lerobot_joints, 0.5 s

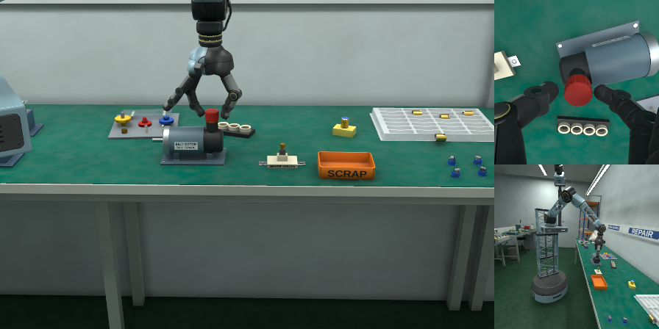R joints -1 58 38 93 -46 46 -72, 709 322 138, 0 1 -100, -66 75 0, 46, tips 0 -36 176, 30 118 163, 0 33 178, -30 125 157. Torso joints 640. Base. Camera 28 -1075 681, 45 79 -41, 87 -49 -1
{"j1.pos": -1.1, "j2.pos": 58.1, "j3.pos": 37.5, "j4.pos": 92.6, "j5.pos": -46.0, "j6.pos": 45.5, "j7.pos": -72.3, "grip.pos": 30, "thumb_x.pos": 0.0, "thumb_y.pos": -35.8, "thumb_z.pos": 175.8, "index_x.pos": 30.3, "index_y.pos": 117.6, "index_z.pos": 163.1, "middle_x.pos": 0.0, "middle_y.pos": 33.4, "middle_z.pos": 177.9, "ring_x.pos": -30.3, "ring_y.pos": 124.7, "ring_z.pos": 157.1, "t1.pos": 640.3, "forward.pos": 0.0, "left.pos": 0.0, "turn_left.pos": 0.0}

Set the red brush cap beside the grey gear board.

{"j1.pos": -8.9, "j2.pos": 54.2, "j3.pos": 25.4, "j4.pos": 92.5, "j5.pos": -32.1, "j6.pos": 40.5, "j7.pos": -27.2, "grip.pos": 30, "thumb_x.pos": 0.0, "thumb_y.pos": -36.2, "thumb_z.pos": 175.7, "index_x.pos": 30.3, "index_y.pos": 121.3, "index_z.pos": 159.6, "middle_x.pos": 0.0, "middle_y.pos": 34.1, "middle_z.pos": 177.6, "ring_x.pos": -30.3, "ring_y.pos": 124.6, "ring_z.pos": 157.2, "t1.pos": 640.4, "forward.pos": -0.1, "left.pos": 0.0, "turn_left.pos": 0.0}
